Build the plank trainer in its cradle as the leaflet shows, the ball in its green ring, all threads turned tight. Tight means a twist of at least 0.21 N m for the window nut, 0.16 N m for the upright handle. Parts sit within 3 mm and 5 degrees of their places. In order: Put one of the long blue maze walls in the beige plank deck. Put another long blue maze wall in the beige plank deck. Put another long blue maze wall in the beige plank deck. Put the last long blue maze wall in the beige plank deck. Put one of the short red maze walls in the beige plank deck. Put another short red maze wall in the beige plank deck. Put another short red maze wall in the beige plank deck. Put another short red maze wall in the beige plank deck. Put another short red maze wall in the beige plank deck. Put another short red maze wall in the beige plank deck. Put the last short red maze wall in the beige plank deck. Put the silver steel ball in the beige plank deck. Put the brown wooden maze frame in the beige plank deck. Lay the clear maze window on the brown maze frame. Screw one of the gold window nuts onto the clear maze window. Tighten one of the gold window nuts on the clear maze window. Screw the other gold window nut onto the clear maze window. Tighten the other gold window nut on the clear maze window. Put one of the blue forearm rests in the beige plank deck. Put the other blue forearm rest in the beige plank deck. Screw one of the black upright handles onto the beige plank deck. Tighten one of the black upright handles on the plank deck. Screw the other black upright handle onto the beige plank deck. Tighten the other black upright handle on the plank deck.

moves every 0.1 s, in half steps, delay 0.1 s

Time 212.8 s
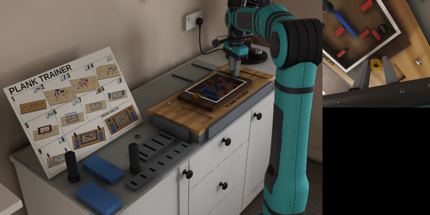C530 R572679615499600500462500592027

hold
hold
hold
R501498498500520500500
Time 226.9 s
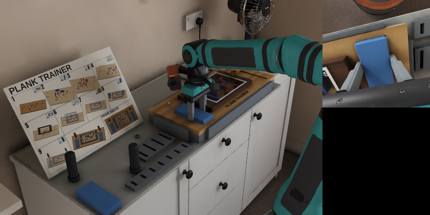C530 R529685545500600500435500424057

R501498499500500500500
hold
hold
hold
R501498499500500500511
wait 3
R500492497
R500468497
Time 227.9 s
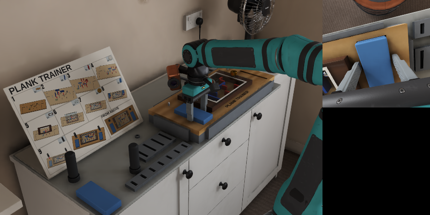C530 R529685545500600500435500424068

R495442491
R479422471
R458424444
R437446419
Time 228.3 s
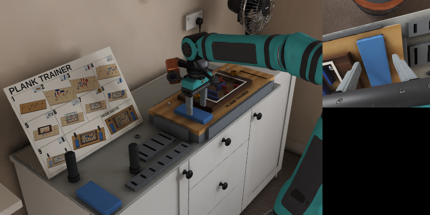C530 R527677543500600500435500424068

R426474405
R420492400
R419498398499500501506
R419496395
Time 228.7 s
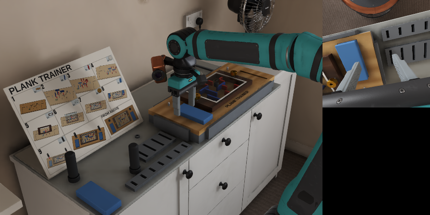C530 R513670526501600500435501424068

R419496396
R419496396
R419498395
R420498395
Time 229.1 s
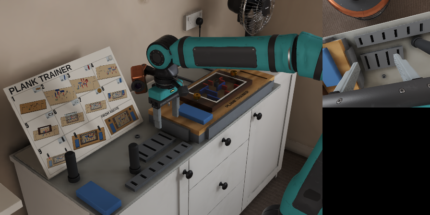C530 R499669507501600500435501424074

R417498395499500501500
R417498395
R417498395
R419498395
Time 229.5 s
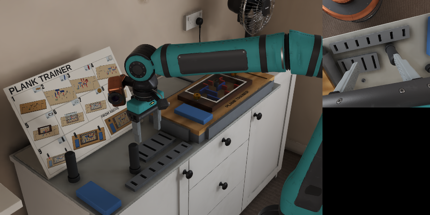C530 R484669489501600501435501424074

R419496396
R418498397
R418500397
R421514399
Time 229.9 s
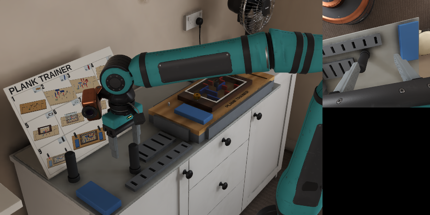C530 R471669472501600501435501424074

R429534406
R446568428
R463592452
R485594476
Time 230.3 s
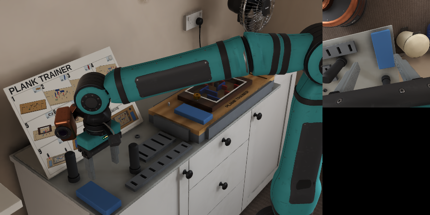C530 R457674456501600501435501424074

R496576490
R501542499
R503518500
hold
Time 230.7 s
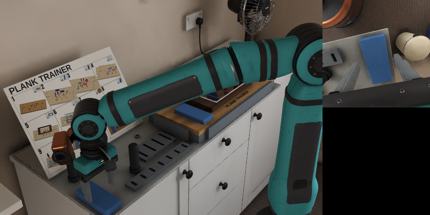C530 R455689453500600500435500424074

hold
hold
R501512499
R501526499
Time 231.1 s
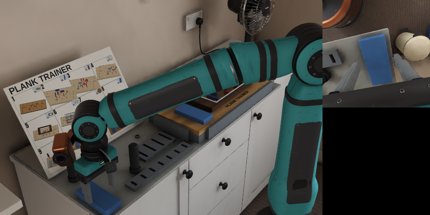C530 R455690453500600500435500424074

R501536499
R503534500501502501500
R503520500
R503508500
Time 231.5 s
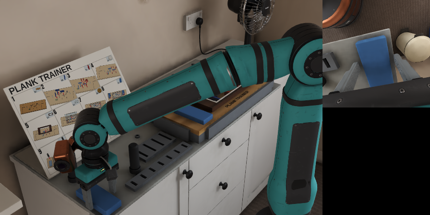C530 R455696453500600500434500425074

hold
R502498499500500500460
R502498499500500500460
R502498499500500500460
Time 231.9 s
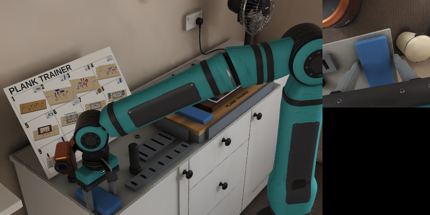C530 R455696453500600500434500425060

R502498499500500500490
R503492500500500500490
R503470500500500500490
R503438500
R503404500
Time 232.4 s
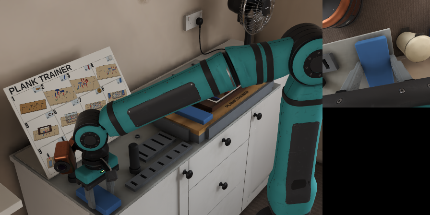C530 R455695453500600500434500425057

R505382503
R520380520
R538392541
R560426567
